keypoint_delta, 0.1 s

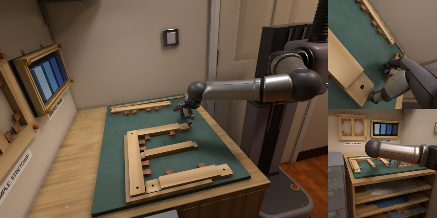R 66 422 677, 1 100 0, -22 0 98, 62, tips 13 1 104, 20 76 105, 5 76 105, -9 34 55. Base. Camera 449, -4 46 88, 100 8 0

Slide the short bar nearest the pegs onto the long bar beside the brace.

R499478486502499493495501501t514499499m499500500r500500500 B500500500
